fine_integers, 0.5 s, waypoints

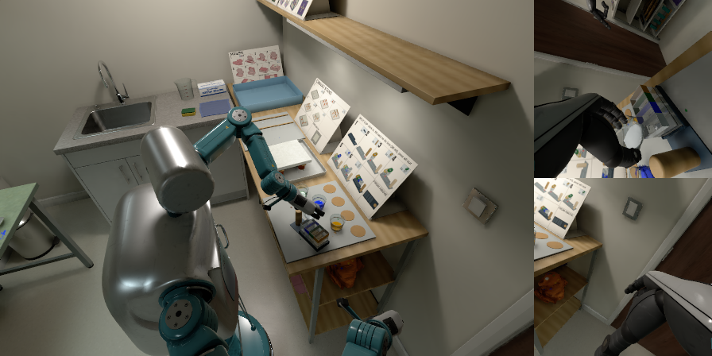R 495 -293 1027, 0 28 -96, 100 2 0, 71, tips 15 -12 123, 16 105 124, 6 43 74. L 484 142 1022, 42 32 -85, -61 79 0, 48, tips 15 -14 124, 21 -77 125, 4 -77 125. Base. Camera 183 -503 1832, 16 73 -66, 96 -26 -6
49463,-29251,102658,-20455,-20961,-2898,7123,1539,-1193,12312,1579,10533,12385,589,4327,7419,48357,14173,102178,-8434,24638,2421,4783,1514,-1434,12414,2118,-7720,12511,436,-7714,12504,0,0,0

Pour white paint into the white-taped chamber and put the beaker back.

49458,-29253,102661,-20456,-20961,-2898,7071,1520,-1189,12331,1551,10474,12400,587,4326,7408,48354,14180,102185,-8431,24561,2373,3328,1610,-3139,12142,2036,-6629,12323,451,-7023,12340,5,13,0
